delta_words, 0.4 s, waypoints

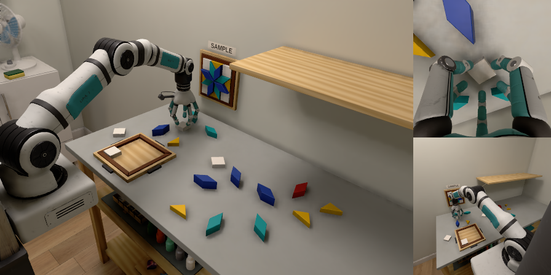R -79 676 1250, 0 100 0, 63 0 78, 64, tips 0 -40 147, 38 -13 147, 23 33 147, -23 32 147, -38 -12 147. Base. Camera 722, 2 52 85, 100 -4 0

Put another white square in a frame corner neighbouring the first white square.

R left 1 down 24 cw 1 open 1t500501500i499501500m499499500r501499500l501500500 B500500500
